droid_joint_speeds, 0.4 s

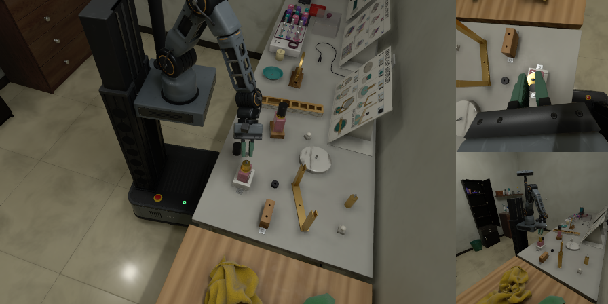R joints 27 21 133 -97 34 -38, 374 -281 942, 12 -69 -71, -99 -16 -1, 14. Torso joints 520. Base. Camera 366 -922 1777, -6 60 -80, 99 16 5

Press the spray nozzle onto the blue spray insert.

[0.07, 0.08, -0.09, -0.07, -0.03, 0.00, 1.00, 0.000, 0.000, 0.000, 0.000]
